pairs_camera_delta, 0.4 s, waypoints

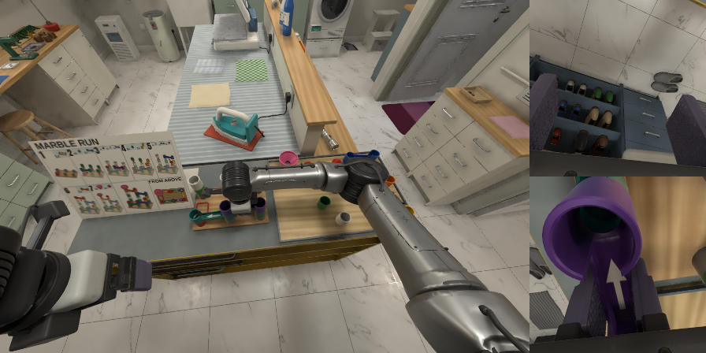R -70 104 588, 0 54 84, -10 -84 53, 23. L -238 170 268, 0 54 84, 95 -26 17, 94. Base. Head -18 57. Camera 656, 0 -54 -84

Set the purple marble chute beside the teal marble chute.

R: position x=+0 y=+0 z=+0 rotation rx=+0.0 ry=+0.0 rz=+0.0 grip=+19
